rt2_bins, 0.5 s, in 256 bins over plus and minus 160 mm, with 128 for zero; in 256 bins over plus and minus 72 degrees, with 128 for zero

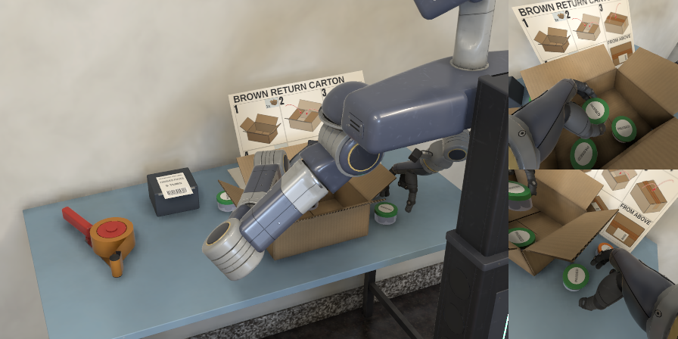R 364 -109 50, -4 26 -97, 99 16 0, 74, tips 15 2 124, 24 91 125, 7 91 125, -10 40 66, -21 39 59. L 408 135 106, -9 -50 -86, -98 19 -1, 54, tips 15 -12 125, 24 -81 125, 6 -80 125, -10 -42 56, -22 -42 51. Base. Camera -915 816 1053, 80 -33 -51, -39 -92 -2

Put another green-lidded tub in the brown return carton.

0 124 150 115 128 128 128 57 128 128 128 128 128 128 128 128 128 128 128 128 128 128 128 128 128 78 128 128 128 150 128 128 128 128 128 128 128 128 128 128 128 128 128 128 128 128 128 128
